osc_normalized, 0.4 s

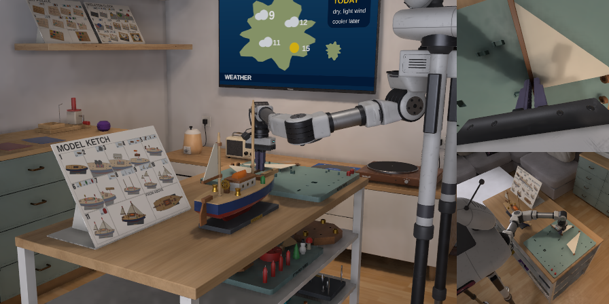R 783 10 59, 0 0 -100, 100 3 0, 7. Base. Camera -260 1790 521, 55 -82 -19, -83 -56 0

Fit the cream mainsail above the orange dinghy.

[-0.078, 0.161, 0.485, 0.006, -0.199, -0.001, 1.00, 0.000, 0.000, 0.000]
